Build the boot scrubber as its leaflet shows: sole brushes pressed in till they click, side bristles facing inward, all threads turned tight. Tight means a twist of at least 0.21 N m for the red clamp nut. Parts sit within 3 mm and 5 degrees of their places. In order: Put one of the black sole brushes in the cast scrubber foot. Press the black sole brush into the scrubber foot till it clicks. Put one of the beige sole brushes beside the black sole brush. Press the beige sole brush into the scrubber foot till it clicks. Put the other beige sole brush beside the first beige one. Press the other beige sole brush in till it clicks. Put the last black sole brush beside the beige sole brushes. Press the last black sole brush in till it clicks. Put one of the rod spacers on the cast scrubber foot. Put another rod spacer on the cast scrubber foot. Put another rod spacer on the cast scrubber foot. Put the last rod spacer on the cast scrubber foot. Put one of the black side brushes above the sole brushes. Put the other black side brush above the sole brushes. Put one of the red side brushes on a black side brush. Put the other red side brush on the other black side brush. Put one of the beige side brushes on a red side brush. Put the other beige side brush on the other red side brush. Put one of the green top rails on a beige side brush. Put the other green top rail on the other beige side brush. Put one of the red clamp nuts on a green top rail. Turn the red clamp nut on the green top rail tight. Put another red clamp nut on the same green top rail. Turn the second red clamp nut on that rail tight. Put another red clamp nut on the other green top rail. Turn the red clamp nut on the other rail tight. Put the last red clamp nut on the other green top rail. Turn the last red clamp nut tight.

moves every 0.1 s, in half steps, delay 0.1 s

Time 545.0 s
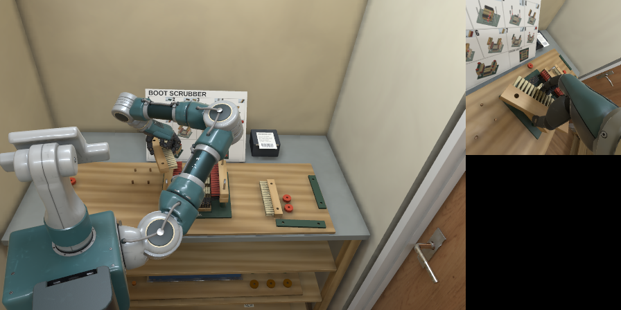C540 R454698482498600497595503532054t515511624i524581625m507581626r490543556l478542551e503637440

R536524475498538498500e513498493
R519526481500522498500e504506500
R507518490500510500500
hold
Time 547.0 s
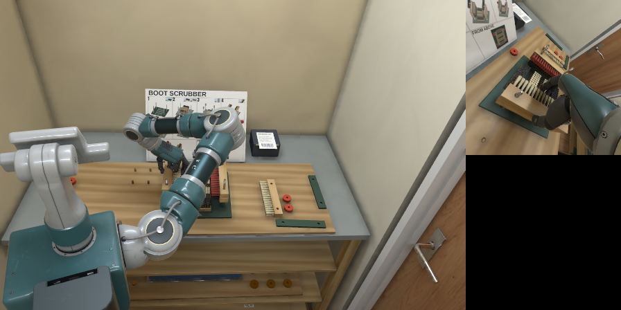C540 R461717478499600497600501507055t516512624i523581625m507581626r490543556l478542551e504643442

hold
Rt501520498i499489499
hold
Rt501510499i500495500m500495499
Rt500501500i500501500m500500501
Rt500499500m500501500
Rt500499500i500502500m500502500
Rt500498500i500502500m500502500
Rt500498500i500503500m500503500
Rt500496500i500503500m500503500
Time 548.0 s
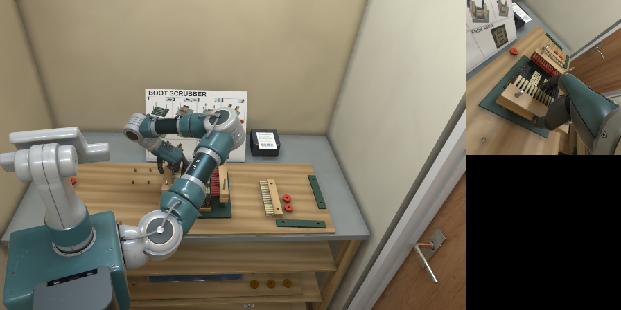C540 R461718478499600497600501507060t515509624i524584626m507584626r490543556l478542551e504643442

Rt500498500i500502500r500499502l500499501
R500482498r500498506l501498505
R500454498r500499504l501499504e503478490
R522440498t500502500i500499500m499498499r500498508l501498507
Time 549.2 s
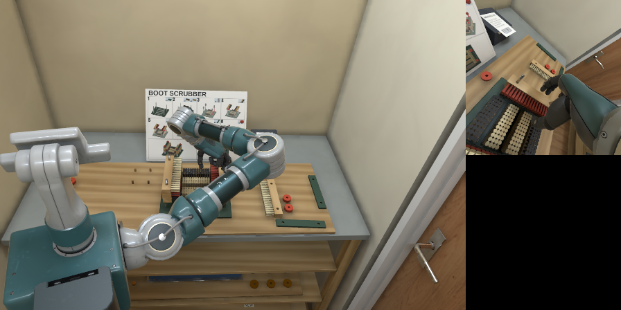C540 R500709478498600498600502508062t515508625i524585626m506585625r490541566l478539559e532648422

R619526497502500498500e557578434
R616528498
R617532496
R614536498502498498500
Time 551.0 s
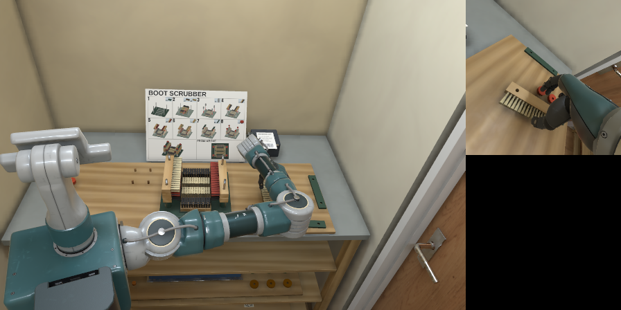C540 R553731477499600500600501509062t515508625i524585626m506585625r490541566l478539559e550672395

R500536498
R500534498
R498528498
R498520498
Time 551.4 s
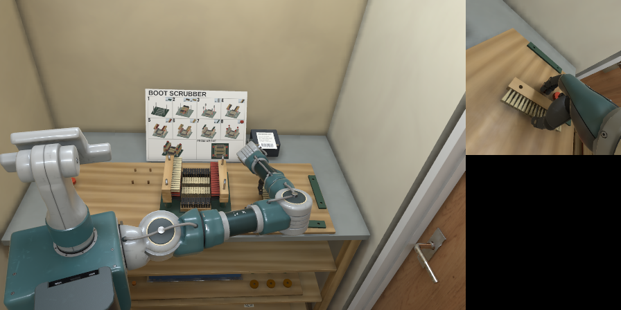C540 R554739477499600500600501509062t515508625i524585626m506585625r490541566l478539559e550672396

R498512498
R498504498
hold
hold
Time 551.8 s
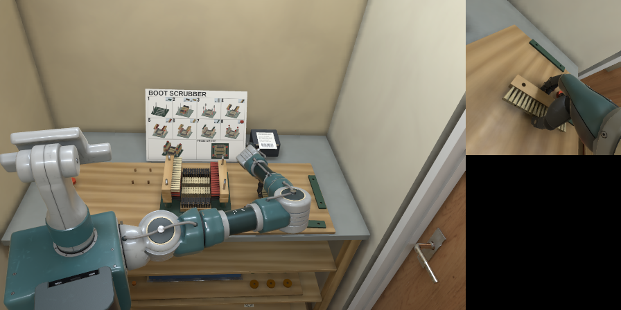C540 R553742478499600500600501509062t515508625i524585626m506585625r490541566l478539559e549671397

Rt500503500i500498500m500497500
Rt500505500i500495500m500495500
hold
Rt500501500i500500499m500499500
Rt501519498i499492500m500492499r500500498l501501499
Rt502537492i498483498m500484496r500500497l501500497
Rt504548484i498476496m499477493
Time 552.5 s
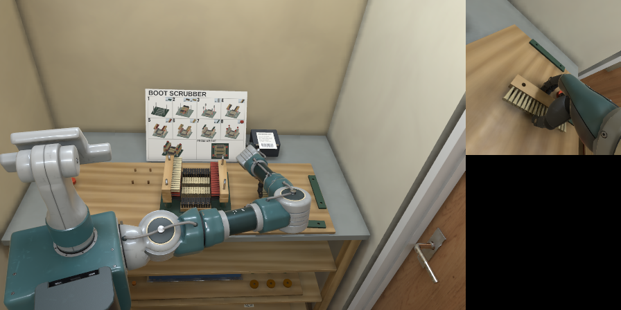C540 R553742478499600500600501509055t515512625i524582625m506582625r490541565l479539559e549671397

R500492496t504544486i498477496m499478494r500500497l501500497
R500482496t504541488r500500497
R498472498t503534491i499481497m500481495l501500498
R498466498t501527494i500485498m500485497r500500497l500500498
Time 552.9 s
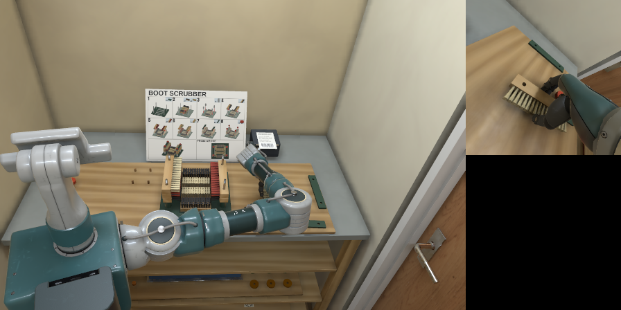C540 R554740477499600500600501509053t516514625i523582625m506582625r490540561l479539555e550671397

R498464498t500519497i500489499m500489498l500500498
R498466498t500514498i500492499m500492499r500501497l500500498
R498478498t500511499i500494500m500494499r500501497l500501498
Rt500509499i500496499m500495499
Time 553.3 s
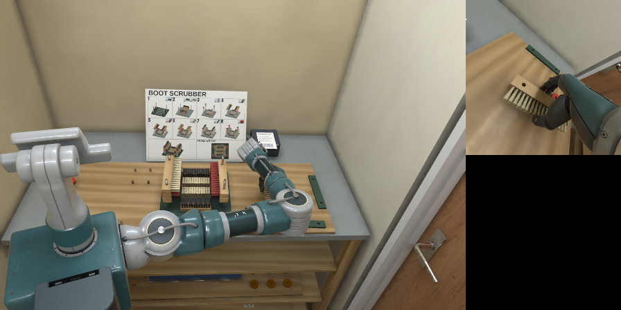C540 R553733478499600500600501509055t515512624i524582625m506582625r490541558l479539553e550672395

Rt500511499i499495500m500494499r500501499
Rt501518498i499491499m500491498l500501500
Rt502528495i499486499m500486497
R490484497t502533493i499484498m500484496r499501499l500501500
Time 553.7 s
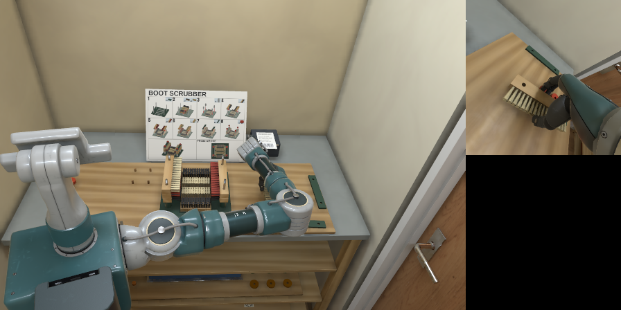C540 R553733478499600500600501509055t515512624i524582625m506582625r490542557l479541552e550672395

R474462498
R452438501t502530494i499485498l500501499
R432422501t502528495i499486498m499486497r500501499
R417416504498500498500t502524496i499488499m499488498
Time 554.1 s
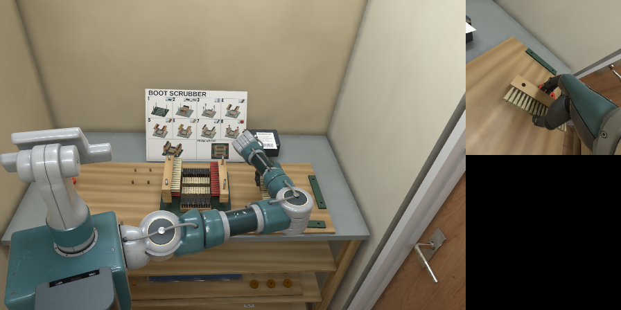C540 R547725478499600500600501509054t515512624i524581625m507582625r490543556l478542551e550671396

R410416503t502521497i499490499m499489498
R415426504498502500500t502519497i499491499m499491498
R428440503t502517498i499492499
R438452502
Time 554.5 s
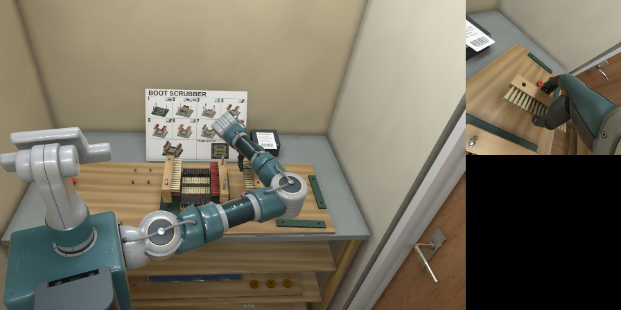C540 R530709479500600499600500508055t515512624i524582625m506582625r490543556l478542551e546666404

R438456502498500500500t501519497i499490499m500490498e477466534
R432456503t501523497i499489499m500489498e473444536
R424454502498502500500t501525496i499488499m500488498e465432542
R422466502t501526496e463440539
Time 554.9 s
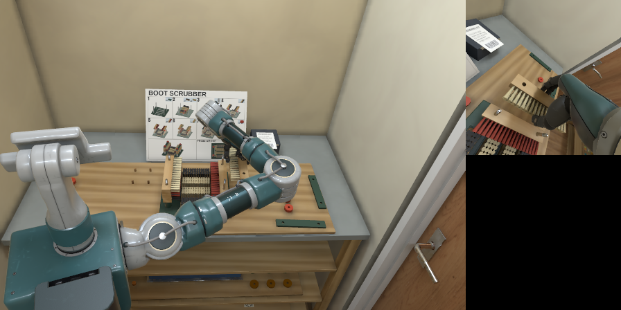C540 R517701480500600498600500508055t516512624i523582625m506582625r490543556l478542551e542659412

R426492501498502500500e463460539
R444514502t501525496e472478530
R468528500t501524496
R488524497
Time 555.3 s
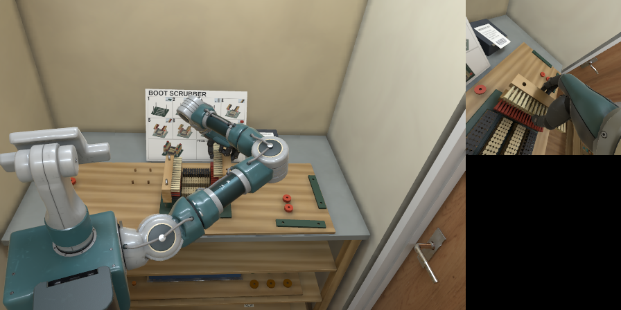C540 R504700481500600497600500507054t516512624i523582625m506582625r490543556l478542551e535649420

R498512496
Rt500523496
R498498498
hold
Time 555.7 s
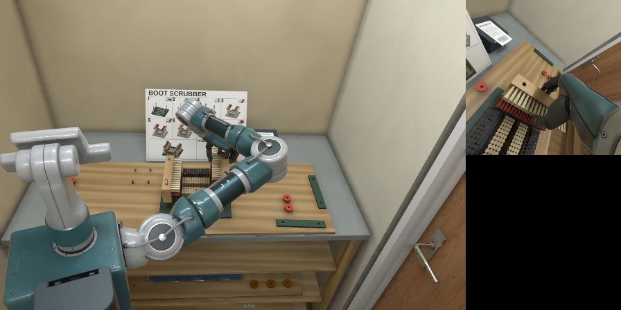C540 R503703481500600497600500507054t516512624i523582625m506582625r490543556l478542551e534649420

R498500498
R498506496500498500500t501522496i500489499m500488497
R496512496500498498500
R496516496t501522497
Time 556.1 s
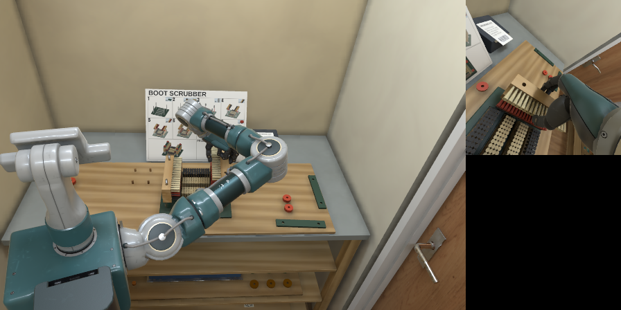C540 R503704481500600497600501507054t515512624i524582625m506582625r490543556l478542551e534650420

R498516498m500489498
R498518498
R498520496
R498526496
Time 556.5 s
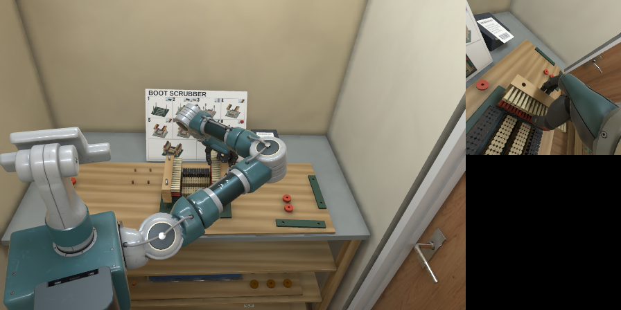C540 R503708481501600497600500507055t515512624i524582625m507582625r490543556l478542551e534650421

R498532496t501521497i499490499
R498536498
R498534498500498500500
R498524498
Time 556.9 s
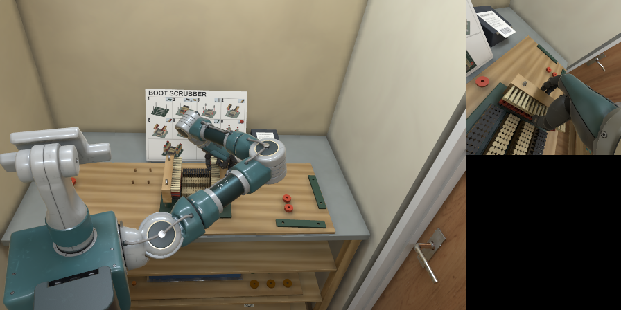C540 R503715481501600497600500507055t515512624i524582625m507582625r490543556l478542551e534652422

R498514496
R498506496e498498502
Re498492500
R498500498
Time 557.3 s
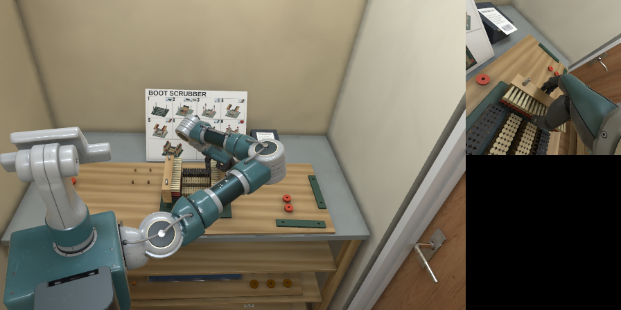C540 R503717481501600497600499508055t516512624i524582625m507582625r490543556l478542551e533653422

Rt501523496i499489499m499488497
hold
Rt500512499i500494500m500494499
Rt500499500i501500500m501500500
Ri500501500m501501500
Rt500498500i500502500m500501500
Rt500498500i500502500m500502500
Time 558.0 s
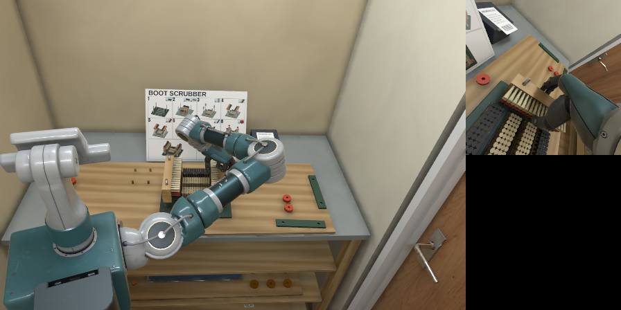C540 R503718481501600497600500508058t516510624i524583625m507583625r490543556l478542551e533652422

Rt500498500i500503500m500503500
Rt500497500m500504500
Rm500502500r500499502l500499501
R500488498r500497503l500498504
R500470498r500497505l501497504
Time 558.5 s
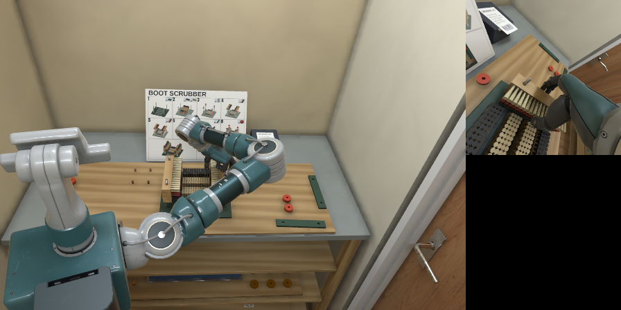C540 R503718481501600497600500508065t516507624i524586625m507587625r490542557l478541551e533652422

R498460496t499500500r500499506l501499505
R498464496r500500505
R498476498m499499500r500499503l500500503
R498488498r500500502
